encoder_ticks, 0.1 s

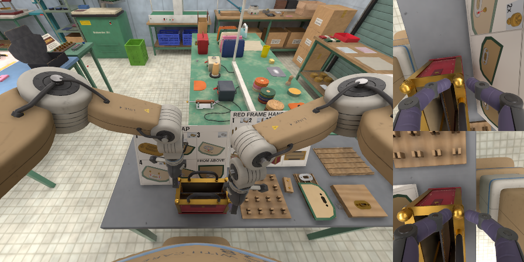R joints 88 8 -116 114 -66 -12 19, 269 -123 163, 0 0 -100, -100 9 0, 18, tips 0 -18 145, 0 17 146. L joints 91 -2 -118 87 -62 2 -6, 352 70 164, 0 0 -100, 100 -9 0, 21, tips 0 19 146, 0 -19 146. Torso joints 661. Base. Head 0 48. Camera 95 -1 729, 67 0 -74, 0 -100 0
3053,2141,723,3347,1296,1906,2266,18,0,-18,145,0,17,146,3078,2023,703,3032,1345,2071,1977,21,0,19,146,0,-19,146,661,0,0,2048,2047,2593

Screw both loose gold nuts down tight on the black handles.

3075,2128,691,3353,1331,1909,1948,22,0,-20,146,0,20,147,3037,2039,763,3013,1287,2035,2266,23,0,21,146,0,-19,147,662,0,0,2048,2048,2593
